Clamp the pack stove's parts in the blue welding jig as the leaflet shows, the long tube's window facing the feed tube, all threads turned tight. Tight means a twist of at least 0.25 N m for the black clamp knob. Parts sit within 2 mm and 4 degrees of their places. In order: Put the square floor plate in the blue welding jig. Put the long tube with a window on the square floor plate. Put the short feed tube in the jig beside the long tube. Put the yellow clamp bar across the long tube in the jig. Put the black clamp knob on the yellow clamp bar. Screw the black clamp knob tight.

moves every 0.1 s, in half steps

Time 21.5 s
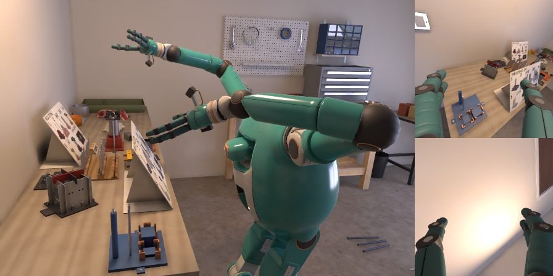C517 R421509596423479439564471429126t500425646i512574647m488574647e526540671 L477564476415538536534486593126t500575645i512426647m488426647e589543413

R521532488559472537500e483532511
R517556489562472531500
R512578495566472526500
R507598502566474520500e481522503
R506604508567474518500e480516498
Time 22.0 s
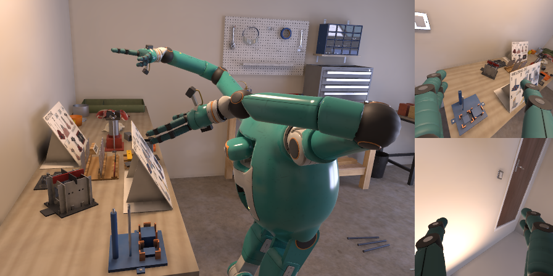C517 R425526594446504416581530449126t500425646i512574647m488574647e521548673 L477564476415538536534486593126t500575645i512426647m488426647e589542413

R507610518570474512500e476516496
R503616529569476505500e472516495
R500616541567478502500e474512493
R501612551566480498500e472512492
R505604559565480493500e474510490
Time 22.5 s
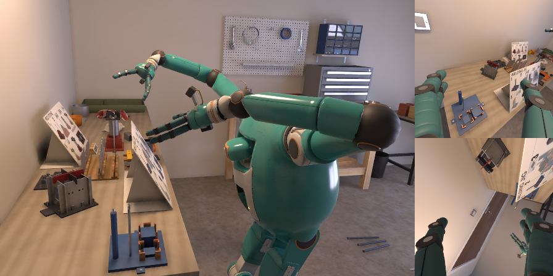C517 R426554601461547421584553491126t500425646i512574647m488574647e514552671 L477564476415538537534486593126t500575645i512426647m488426647e589542413

R505592566562482490500e471504487
R508576572558484488500
R512568574554486487500
R513556572551490486500
R513542569547492484500e483496486
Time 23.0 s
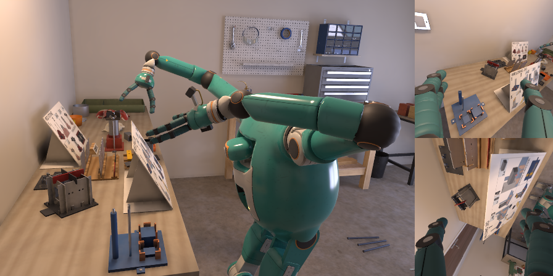C517 R428577621477585453587540530126t500425646i512574647m488574647e508553668 L477564476415538536534486593126t500575645i512426647m488426647e589542413

R514530567543494483500e480492485
R514520561538494484500e481496487
R516514554534496485500e487498490
R517508548530498486500e488496492
R513504541524498488500e489496493
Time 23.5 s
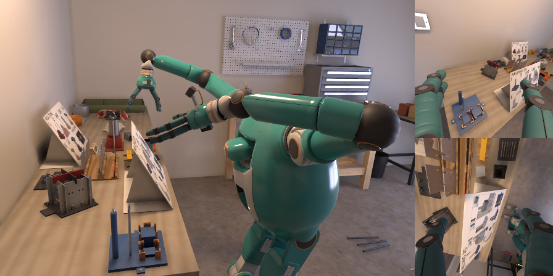C517 R433584640493599488589511545126t500425646i512574647m488574647e504552666 L477564476415538537534486593126t500575645i512426647m488426647e589542413

R510502531518500490500e491498495
R509500524514500491500e493496495
R506498516511500494500
R504498507
R501502502
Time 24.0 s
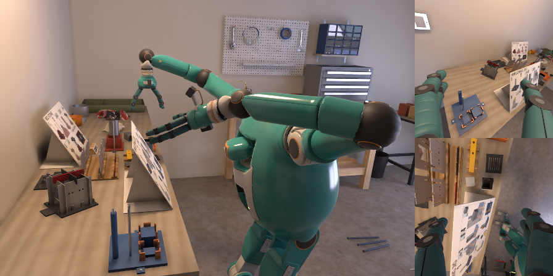C517 R435584646500600500589500546126t500425646i512574647m488574647e503551664 L477564476415538536534486593126t500575645i512426647m488426647e589542414

hold
R500500500
hold
R493506504t500505500i500495500m500495500
R465528514t500512500i500488500m500488500
R440550521502500499500t500511500i500489500m500489500
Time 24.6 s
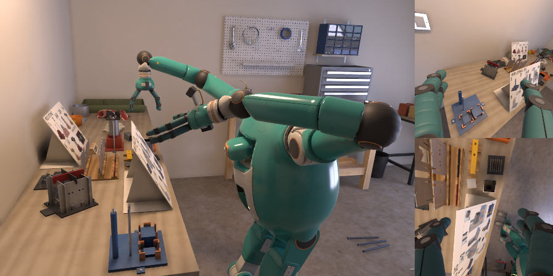C517 R430588648500600500589500546114t500433646i512565647m488565647e501552663 L477564476415538537534486593126t500575645i512426647m488426647e589542414

R431568523t500510499i500489499m500489499
R437576521t500507500i500489500m500489500
R447582521t500506500i500489500m500489500
R456586519t500505500i500488500m500488500
R463592515t500506500i500489500m500489500
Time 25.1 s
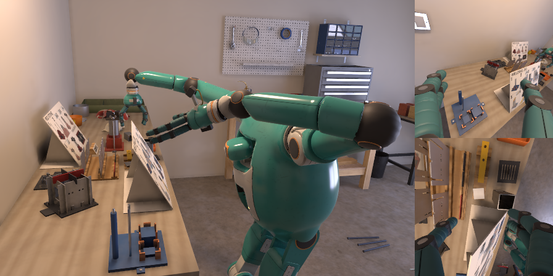C517 R415610653501600500589499546087t500444646i512548647m488548647e489561655 L477564476415538536534486593126t500575645i512426647m488426647e589542413

R469588513t500507500i500490500m500490500
R478566508t500509500i500495500m500495500
R488536505501500502500t500509500i500496500m500496500
R496516501t500509500
R500506500t500501500i500496500m500496500
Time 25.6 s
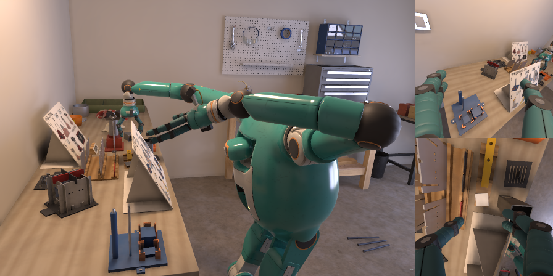C517 R411622655500600500589500546067t500456646i512540647m488540647e486568652 L477564476415538537534486593126t500575645i512426647m488426647e589542413

R500502500t500510499i500488499m500488499
Rt500503500i500498500m500498500
Rt500513498i500494499m500494499
Rt500498500i500506500m500506500
hold
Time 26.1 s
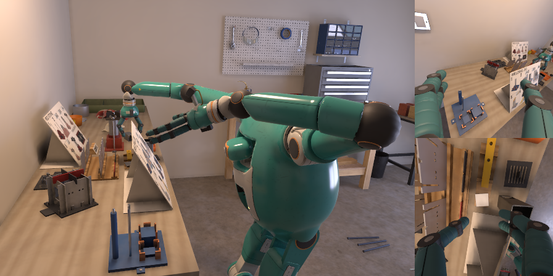C517 R411622655500600500589500546055t500463645i512536646m488536646e486568652 L477564476415538536534486593126t500575645i512426647m488426647e589542413

hold
hold
hold
R495522497500498500500
R491544495
R491554495
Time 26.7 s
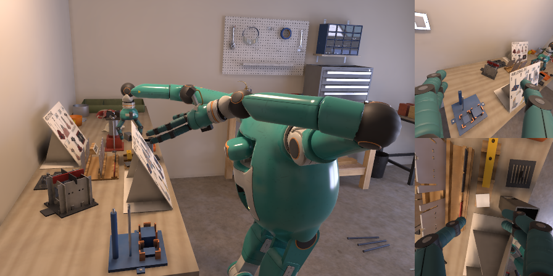C517 R410625654500600500589500547063t500459645i512539646m488539646e485570651 L477564476415538537534486593126t500575645i512426647m488426647e589542413

R494554499
R500554500
R500554500
R500554500
R500554500
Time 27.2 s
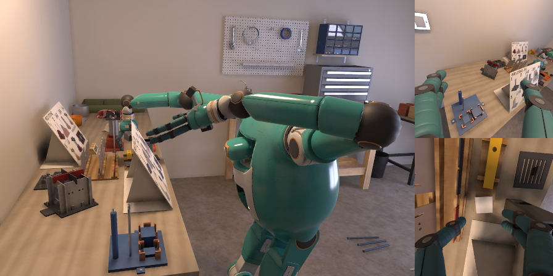C517 R409642654500600500588500547063t500459645i512539646m488539646e484577650 L477564476415538537534486593126t500575645i512426647m488426647e589542414

R498538501
R500524500
R500512500
hold
hold
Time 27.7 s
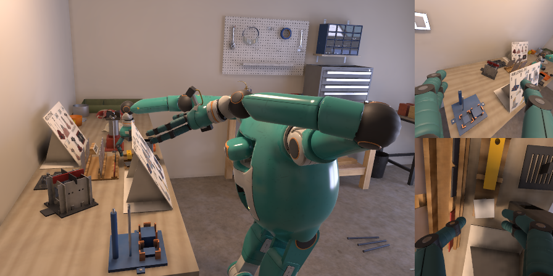C517 R409648654500600500589500547063t500459645i512539646m488539646e483580649 L477564476415538537534486593126t500575645i512426647m488426647e589542413

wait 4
R501514502
R501528502500498500500
R501534502
R500530500
R500530500
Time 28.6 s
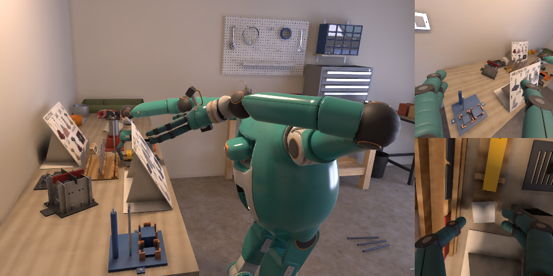C517 R409654654500600500588500547063t500459645i512539646m488539646e483583648 L477564476415538536534486593126t500575645i512426647m488426647e589542413

R500530500t500501500i500499500m500499500
R500528500
R500526500
R500520500
R500512500
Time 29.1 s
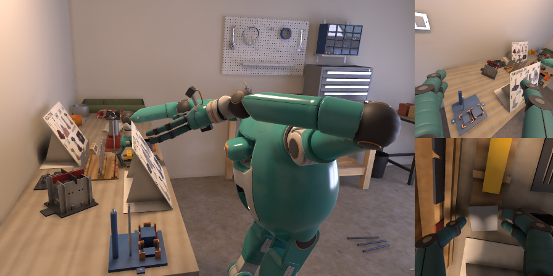C517 R409661654500600500588500547062t500460645i512539646m488539646e482587646 L477564476415538536534486593126t500575645i512426647m488426647e589542413

R500506500
hold
hold
Rt500504500i500496500m500496500
Rt500512500i500489500m500489500
Rt500504500i500497500m500497500
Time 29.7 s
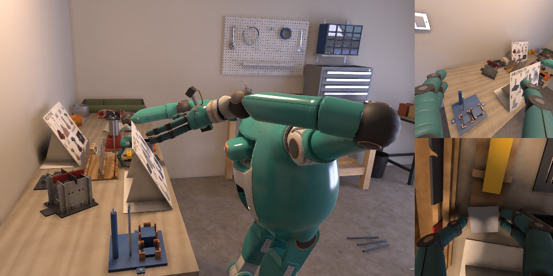C517 R409662654500600500588500547058t500462646i512537646m488537646e482587646 L477564476415538537534486593126t500575645i512426647m488426647e589542413

Rt500502500i500498500m500498500
Rt500502500i500499500m500499500
Rt500507499i500495500m500495500
Rt500511498i500492499m500492499
Rt500512497i500491498m500491498
hold
Rt500512497i500491498m500491498
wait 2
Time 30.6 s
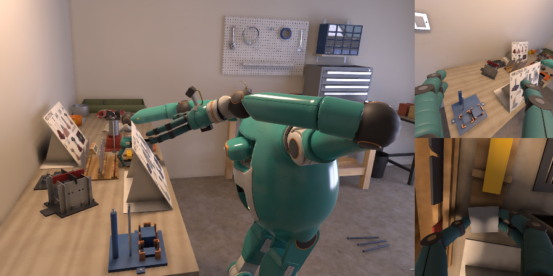C517 R409662654500600500588500547046t500468645i512532646m488531646e482587646 L477564476415538536534486593126t500575645i512426647m488426647e589542413

R500478500 L501516460496494493500
R500458500 L501534423493488482500
R500446500 L504544411493484480500
R500446500 L504548414492484481500
R500436500500496500500 L502552418491484479500
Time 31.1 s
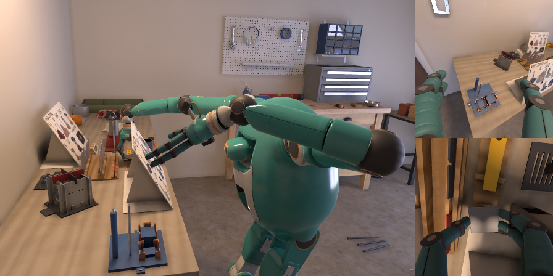C517 R409650654500600500588500548046t500468645i512532646m488531646e483582649 L478574457418553524521487597126t500575645i512426647m488426647e591554409

R503424503500488500500 L500556419491484479500
R509410511500478503500 L502558421489484481500
R519400520498468504500 L502560421489482481500
R533400530499462506500 L501562423492482481500
R547410531499462506500 L500564428490484482500
